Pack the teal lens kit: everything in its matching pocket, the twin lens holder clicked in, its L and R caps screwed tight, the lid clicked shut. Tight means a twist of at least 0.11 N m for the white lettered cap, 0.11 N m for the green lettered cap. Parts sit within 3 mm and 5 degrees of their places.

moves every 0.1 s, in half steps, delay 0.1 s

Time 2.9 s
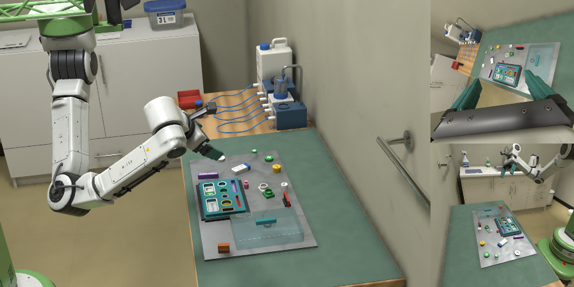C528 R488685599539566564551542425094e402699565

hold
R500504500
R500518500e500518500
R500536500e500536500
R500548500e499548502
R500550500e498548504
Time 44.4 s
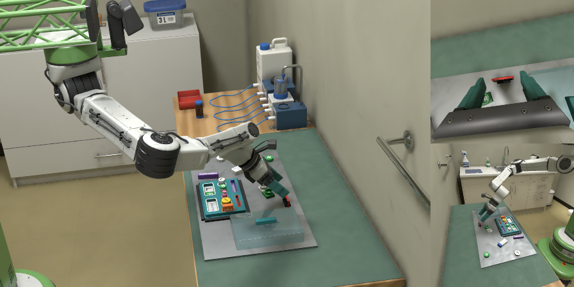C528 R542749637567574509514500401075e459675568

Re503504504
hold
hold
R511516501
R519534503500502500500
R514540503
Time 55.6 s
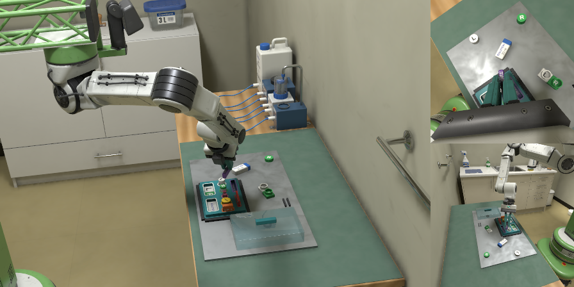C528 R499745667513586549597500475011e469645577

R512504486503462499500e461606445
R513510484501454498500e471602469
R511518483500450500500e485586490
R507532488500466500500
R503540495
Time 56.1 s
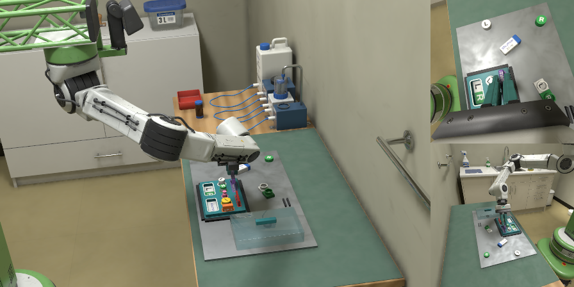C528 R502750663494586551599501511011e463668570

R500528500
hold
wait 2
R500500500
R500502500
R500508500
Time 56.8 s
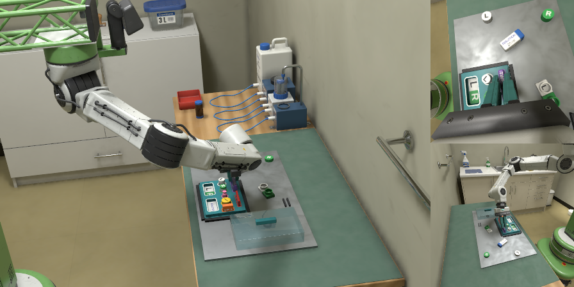C528 R502753663494586551599500512011e463670570

R500512500
R500514500
R500514500
hold
R500502500
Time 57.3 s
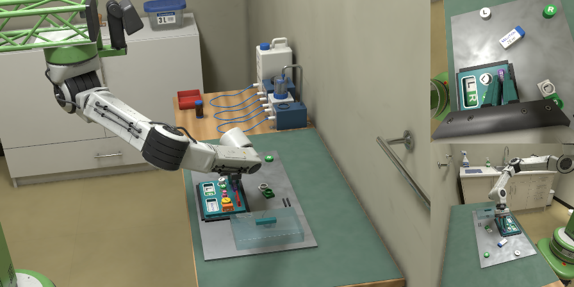C528 R502757663494586551599500512011e463673571

hold
hold
R500500500500500500505
hold
hold
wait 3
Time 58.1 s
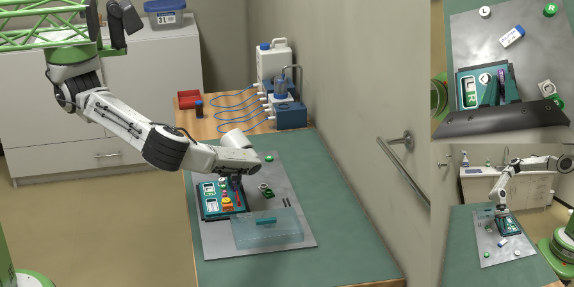C528 R502757663494586551599500512016e463673571

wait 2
R500476500
R500456504500498500540
R503454520504488500540
R509468539508476502540
R515480553510470503540
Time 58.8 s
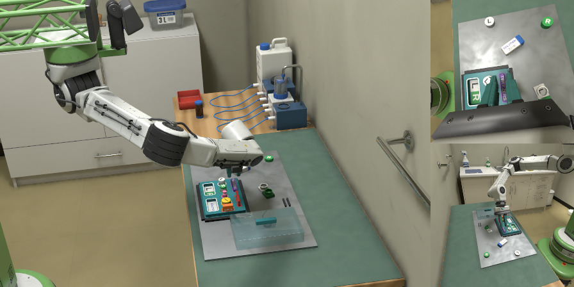C528 R503749667489584553598500520029e465671572

R517490559510470503540
R516496560510470503540
R516498560510470503500
R517502559510472503500
R515508553507474504500
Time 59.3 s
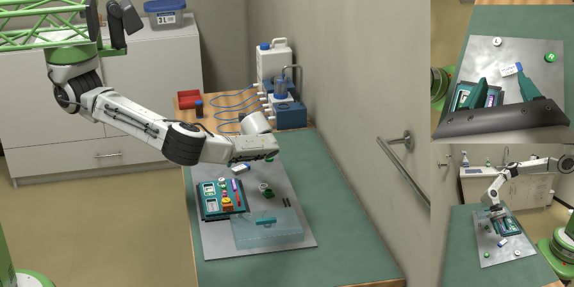C528 R508748683472579555589500546074e475679588

R511512540507478504500
R505514525505484503500
R503510511
hold
hold
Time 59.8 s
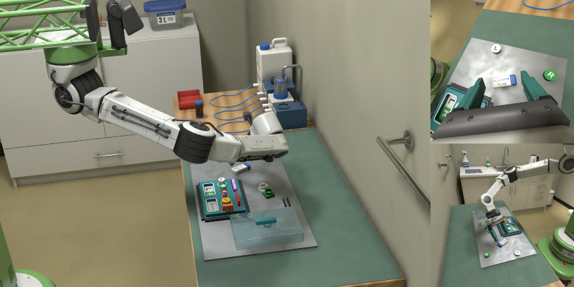C528 R509750689464576554583500556078e479683597

hold
R493518510500502500500
R488536519
R489542517500502500500
R497532505
R498518499
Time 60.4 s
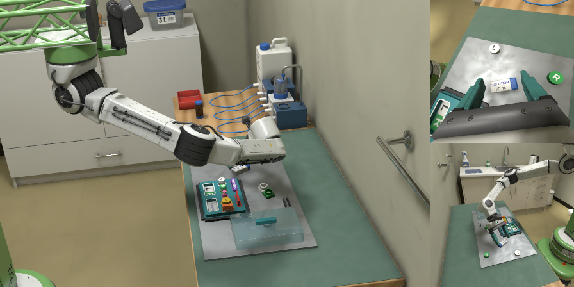C528 R508756692464576554583500555078e478687599

R500506500
hold
R500500500500500500484
hold
hold
hold
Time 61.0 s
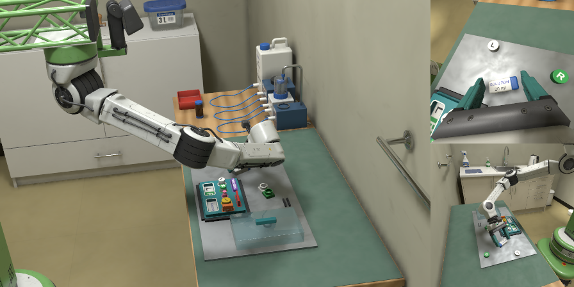C528 R508759691464576554583500555074e478689599

hold
hold
hold
hold
R500478500500500500497
R500456500
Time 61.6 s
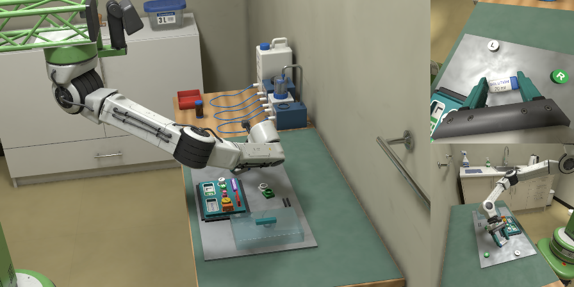C528 R508757692464576554583500555063e478688599

R500446500
R497448496500504500500
R495452484500524500500
R489460469500544500500e467466421
R484472453500558500500e449464403
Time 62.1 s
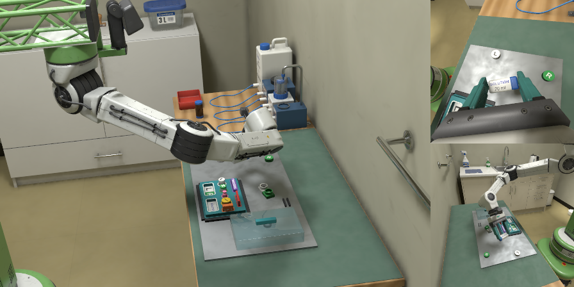C528 R507745688474577559591500541063e475679588

R480484444502562501500e440462403
R478492439502562501500e437458410
R476498438500562500500
R479500441500560500500
R481500442500556500500
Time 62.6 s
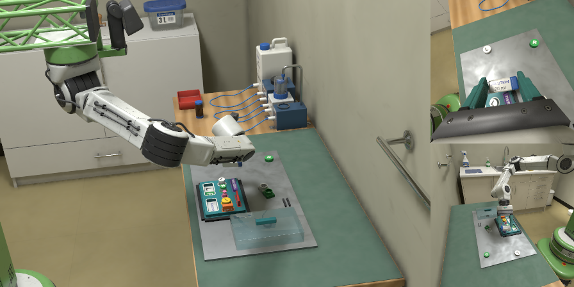C528 R502743674507576564600499491063e463670570

R484500453499546502500
R487498468501532503500e515406519
R489498478502524501500e507444513
R489498478501522503500e484496487
R494498477499522502500e461540462
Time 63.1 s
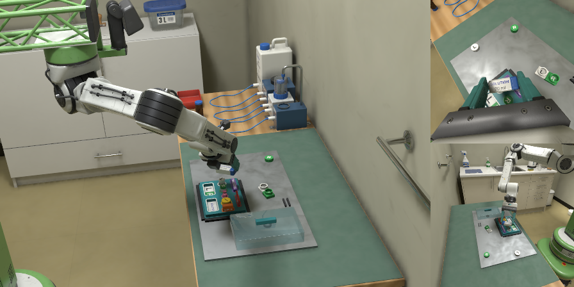C528 R497742664528576559590500457063e461647567

R493500474500526500500e444566448
R487500459500538500500
R481500442498554499500
R478500434498562499500
R479500432500564500500
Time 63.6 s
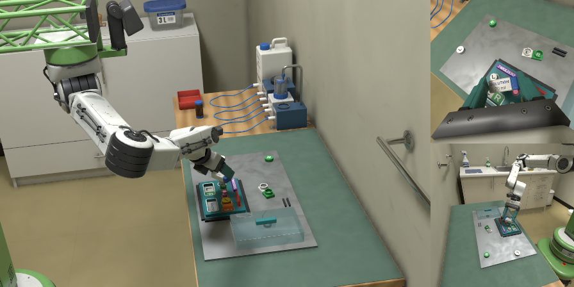C528 R493743652548576543567500426063e437672552

R477502432500564500500e406594489
R475508435498564499500e420588498
R476522442498562499500e436588514
R481534454499554502500
R488542476499534502500
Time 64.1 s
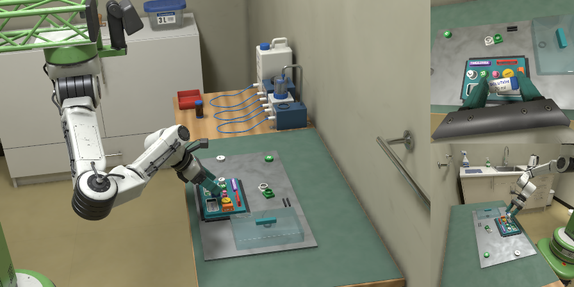C528 R488746636564576512518500402063e417695553

R493546492
R497532501
hold
hold
hold
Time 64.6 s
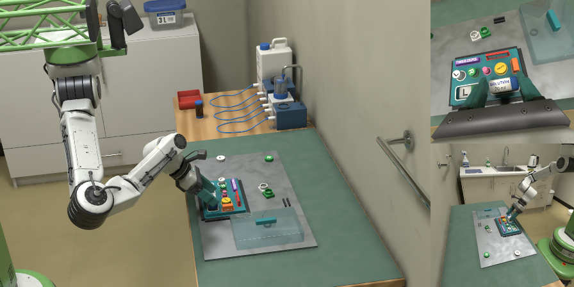C528 R488753635564576508512500401063e415700555

R498508499
R498516499
R500520500
R500516500
hold
R500502500
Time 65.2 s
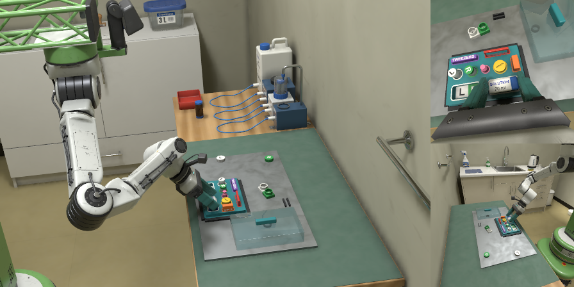C528 R487756635564576508512500401063e414702555

hold
hold
R500500500500500500505
hold
hold
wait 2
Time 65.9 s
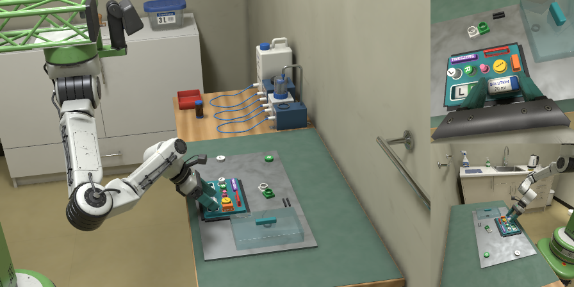C528 R487757635564576508512500401068e414702555

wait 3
R500476500
R502454501499498502474
R513452509497476510500
R527464517495454518500e578392473
R541476521493442521500e599370484
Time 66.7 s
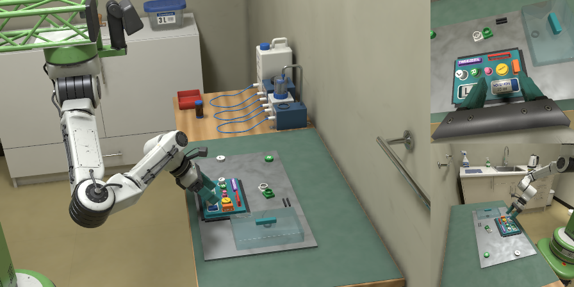C528 R489749636560579513523499403067e423690552

R549486528493440521500e606374504
R552494530492438520500e607388525
R552498530488438519500e600408537
R552498530484440517500e594436549
R550500529484440514500
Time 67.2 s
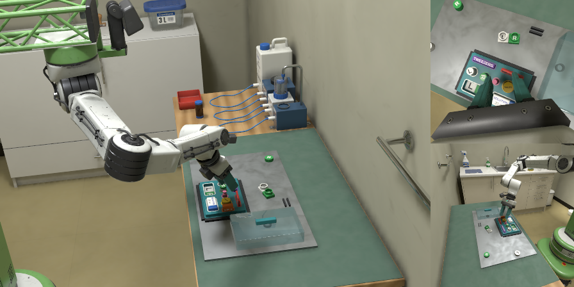C528 R502746643531590530571500429042e450663559

R547502527482438513500
R546504524481438510500
R545504522479438509500
R545504517478440507500
R548504516477440501500
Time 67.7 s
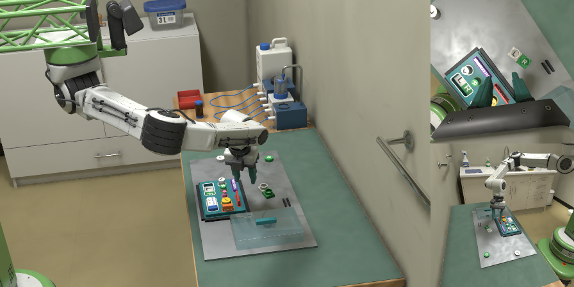C528 R515747650505597523597500477042e469661575

R548506516478440500500
R546512515479440498500
R543516513480446496500
R530518507482456495500
R519518503487468495500
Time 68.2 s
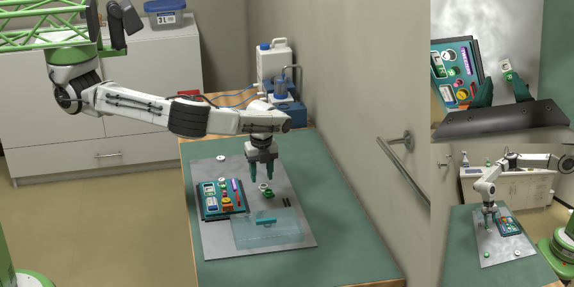C528 R527750654499600504596500528042e480661592

R509512500
R502504501498496499500
hold
hold
R500518500
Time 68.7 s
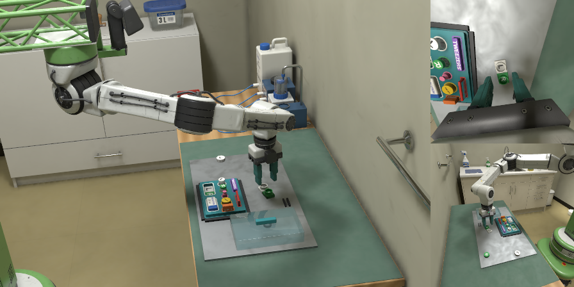C528 R528752654500600500592500538042e481661594

R498536499
R497542501
R500530500
R500518500
hold
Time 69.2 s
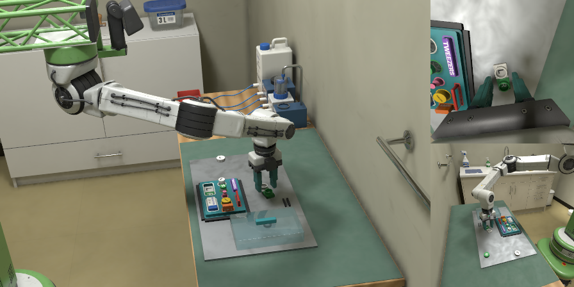C528 R528760654500600500592500538042e482667595

hold
R500498500500500500460
R500498500500500500460
R500498500500500500460
hold
R500500500500500500464
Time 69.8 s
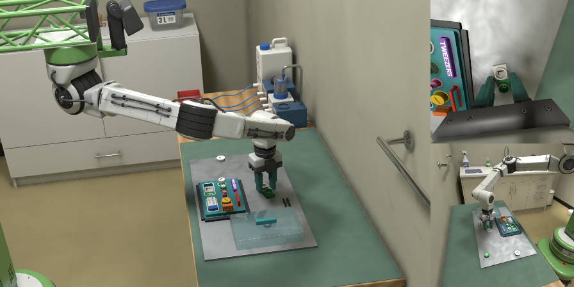C528 R528760654500600500592500538027e482667595

hold
hold
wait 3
R500478500
R498458499
R500446500
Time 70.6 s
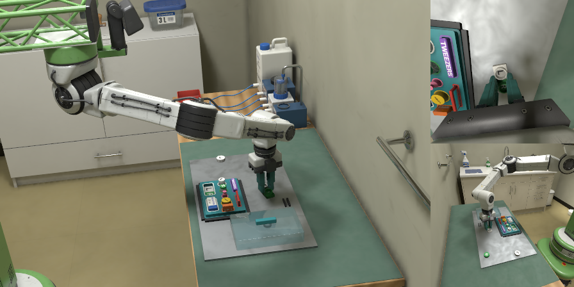C528 R528758654500600500592500538022e481664594

R495448502
R471450503500506500500
R442458503500512500500
R420472505500514500500
R408486508500514500500
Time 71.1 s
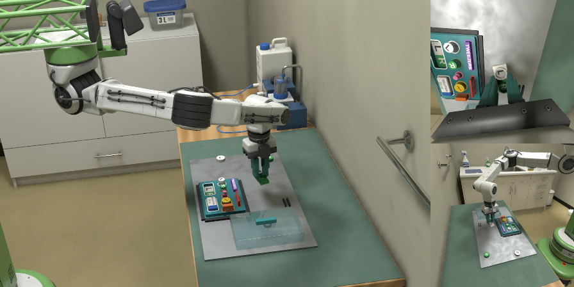C528 R522746654500600500594500534022e480656591

R401496509499516502500
R401500509499516502500
R401502507502516501500
R403504508502514501500
R413518506499514502500
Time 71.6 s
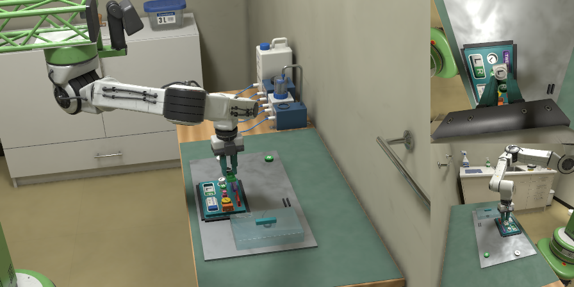C528 R494745656501600500598499519022e475650584

R429534506499514502500
R458546503
R486544501
R499528502
hold
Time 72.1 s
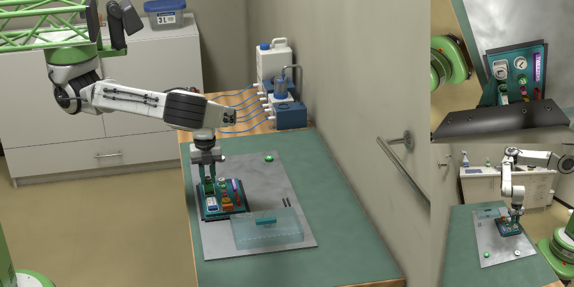C528 R482754658500600500599500512022e477656585

R500500500
hold
R500502500
R500508500
R500514500
R500510500
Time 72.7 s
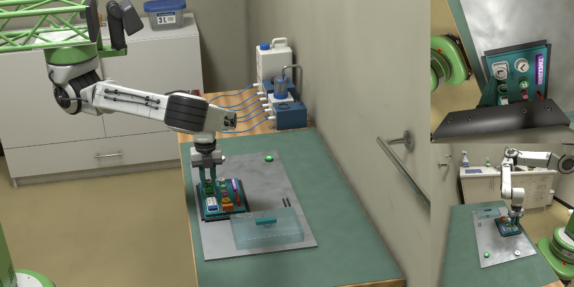C528 R482756658500600500599500512022e477657586

hold
hold
R500510500
R500516500
R500522500
R500526500
